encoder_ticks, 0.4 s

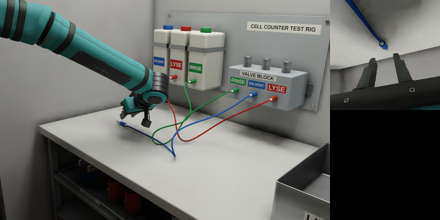R joints -2 5 115 55 74 -116, 643 193 56, -6 79 -62, -100 -7 0, 34. Camera 167 -813 421, 51 81 -30, 85 -53 3
2029,2102,3356,2674,2889,730,34

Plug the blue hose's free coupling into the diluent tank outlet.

2016,2150,3359,2702,2928,648,34
